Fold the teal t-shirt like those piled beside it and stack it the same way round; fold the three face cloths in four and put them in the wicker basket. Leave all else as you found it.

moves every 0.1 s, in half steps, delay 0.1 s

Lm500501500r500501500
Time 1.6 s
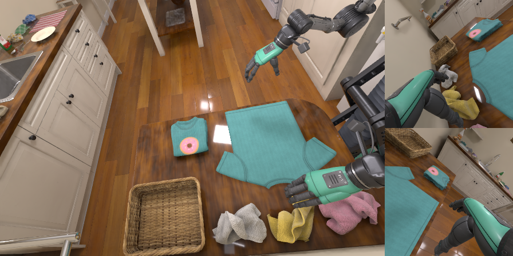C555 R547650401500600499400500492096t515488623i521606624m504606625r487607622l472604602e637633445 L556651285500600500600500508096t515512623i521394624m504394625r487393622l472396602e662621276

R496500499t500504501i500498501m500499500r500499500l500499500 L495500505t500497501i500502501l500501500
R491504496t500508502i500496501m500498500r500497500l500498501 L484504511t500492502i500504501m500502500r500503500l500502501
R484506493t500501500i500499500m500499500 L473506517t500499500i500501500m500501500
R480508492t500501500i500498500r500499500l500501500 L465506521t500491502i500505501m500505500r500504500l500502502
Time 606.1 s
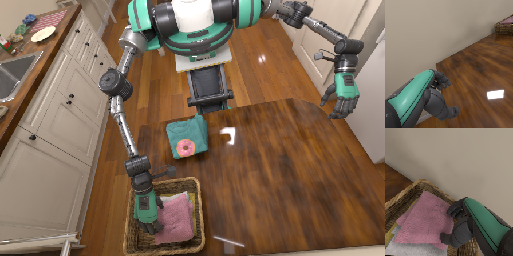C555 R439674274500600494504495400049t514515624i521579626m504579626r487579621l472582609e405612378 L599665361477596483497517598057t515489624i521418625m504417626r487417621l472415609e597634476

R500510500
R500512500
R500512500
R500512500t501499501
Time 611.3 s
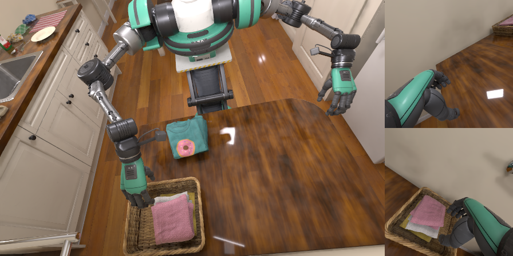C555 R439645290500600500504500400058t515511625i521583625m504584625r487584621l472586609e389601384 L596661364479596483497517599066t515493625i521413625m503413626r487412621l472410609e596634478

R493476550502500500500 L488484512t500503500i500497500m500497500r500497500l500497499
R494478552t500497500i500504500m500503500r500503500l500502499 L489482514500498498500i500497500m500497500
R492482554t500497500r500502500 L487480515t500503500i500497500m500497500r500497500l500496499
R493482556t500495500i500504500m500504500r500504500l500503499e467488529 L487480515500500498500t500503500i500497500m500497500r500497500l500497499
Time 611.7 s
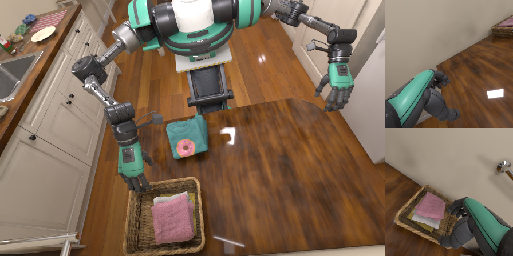C555 R438640301500600500504500400064t515507625i521587625m504587625r487587622l473588609e382600389 L594658367480596482496517598072t514496625i521410625m504410626r487409622l472408608e595634481

R491484559t500497500m500503500r500503500 L487482515502500498500t501503500i500497500m500497500r500497500l500497499
R491484559t500495500i500504500m500505500r500505500l499507498 L489482514t501504500i500497500m500497500r500497500l500496499
R491484559t500497500m500503500r500503500 L486480513500500498500i500497500m500497500r500497500
R493484560t500495500i500504500m500504500r500504500l500504498 L487480515500500498500t500504500i500497500m500497500r500497500l500497499
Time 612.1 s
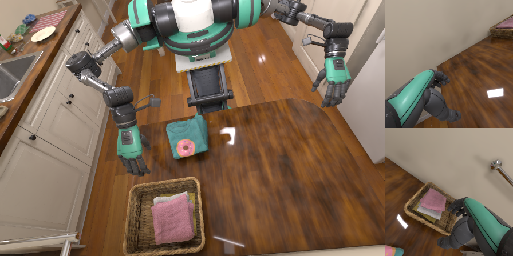C555 R436637313500600500504500400073t515503625i521591625m504591625r487592622l472592608e374598396 L592654370481597483496517598079t515500625i521406626m504406626r487406622l472405607e594634483

R492486563m500503500r500503500 L487480515500500498500i500497500m500497500r500497500
R492488563t500496500i500504500m500505500r500504500l500505498 L487482515t500503500i500497500m500497500r500497500l500496498
R492488563r500503500 L487482515500500498500t500503500i500497500m500497500r500497500l500497499
R491490561t500496500i500505500m500504500r500504500l499506497 L487480515502500498500t500503500i500497500m500497500r500497500l500497499
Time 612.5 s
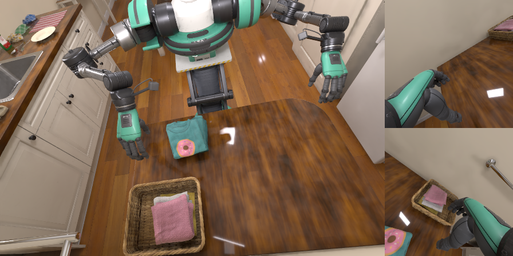C555 R434634327500600500504500400083t515498625i522595626m504596625r487596622l473594607e368597404 L589650373483597482496518598087t515504625i521402625m504403626r487402622l472402606e592635485

R491490561m500503500r500503500l500504498 L488480512502500498500t500503500i500497500m500497500r500497500l500498499
R493492558t501496500i499504500m500504500r500504500l500504498 L488482512500500498500t500502500m500497500r500497500l500498499
R493494558t501497500r500504500 L488484512500500498500t500503500i500498500m500497500r501497500l500498499
R493494556t500497500i500503500m500503500r500504500l499504498 L490484512i500498500m500497500r501497500l500498499
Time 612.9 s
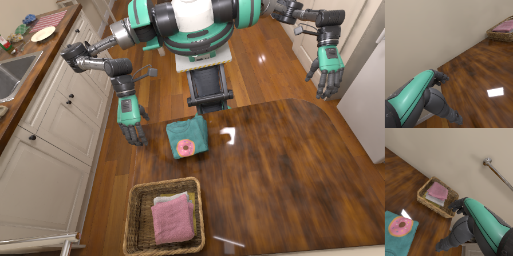C555 R433632339500600500504500400092t515493625i521601625m504600625r487600622l473599605e363597412 L586646376484597482496518598094t515508624i521399625m504399626r487398622l472399604e591635487

R494494552t500497499i500503499m500503500r500503500l500503498 L490484512500500498500t500503499i500497499m500497499r500497500l500498499
R495496550m500503500r500503500 L490486512m500498500r500498500
R495498546l500503498 L490488510t500502499m500498500r500498500l500498499
R494498542t500498500i500502500m500502500r500502500l499504498 L491488508i500497499m500498500
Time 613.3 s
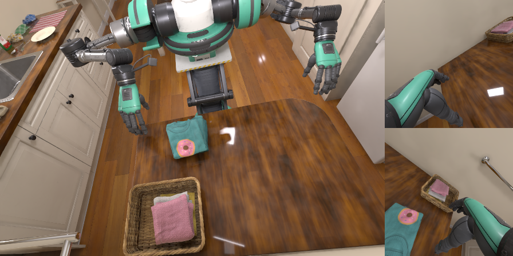C555 R431631351500600500504500400096t515490624i521603625m504603625r487604622l473600605e359596421 L584643379486597482496518598096t515510623i521398625m504396625r488395622l472397603e590635488

R495498538t500499500i500501500m500501500r501500500l499504498 L493488507502500498500t500501500m500499500
R496498531t500498500i500502500m500502500r500502500l499504498 L495490507t500501500i500496499m500499500r500499500
R497500525 L495492505t500501500m500499500
R499500515 L496494503
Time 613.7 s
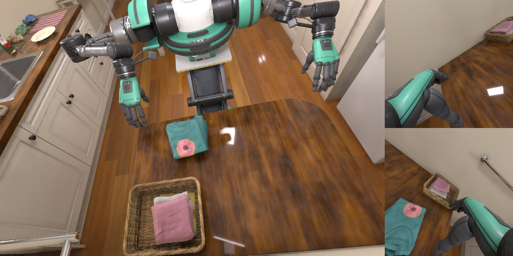C555 R430630358500600500504500400096t515488623i521606624m504605625r487606622l472604603e357595427 L583641380487598482497517598096t515512623i521395625m504394625r488394622l472396603e590635488

hold
hold
hold
hold
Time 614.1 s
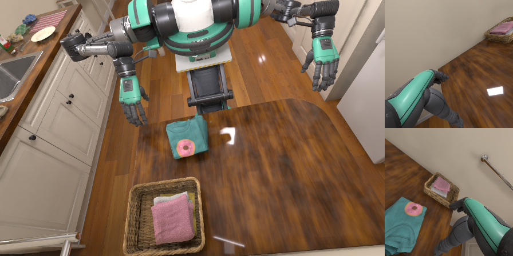C555 R430630359500600501504501400096t515488623i521604625m504606625r487607622l472604602e357594429 L582640380487598483497517598096t515512623i521394624m504394625r488393622l472396603e590635488

hold
hold
hold
hold
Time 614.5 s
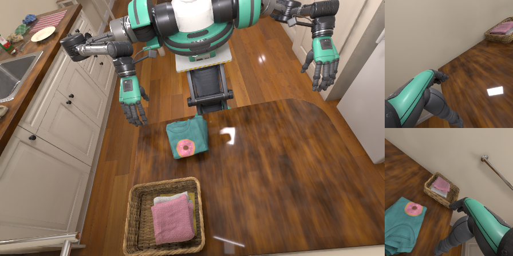C555 R430630359500600501504501400096t515488623i521604625m504606625r487607622l472604602e357594429 L582640380487598483497517598096t515512623i521394624m504394625r488393622l472396603e590635488

hold
hold
hold
hold
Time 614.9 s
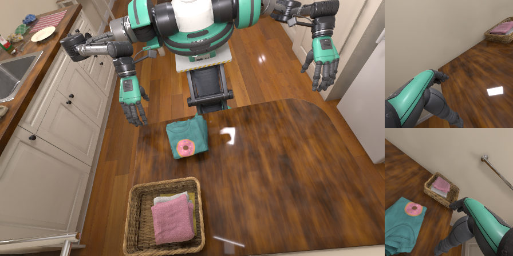C555 R430630359500600501504501400096t515488623i521604625m504606625r487607622l472604602e357594429 L582640380487598483497517598096t515512623i521394624m504394625r488393622l472396603e590635488

done
